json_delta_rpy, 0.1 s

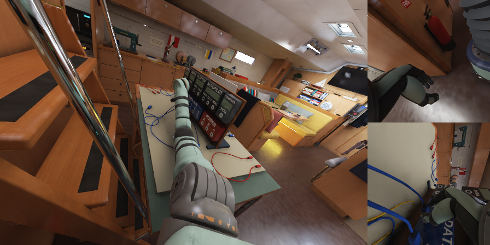R 296 -871 908, -51 -39 -76, 61 -79 -1, 2, tips 13 31 104, 13 54 105, 6 38 53. L 134 340 369, 0 0 -100, -98 17 0, 22, tips 12 -22 104, 18 -57 105, 4 -57 105. Base. Head -75 27. Camera 183 -90 1233, 7 -86 -51, -92 -26 30

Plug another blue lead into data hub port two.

{"right": {"grip": 0.00}}
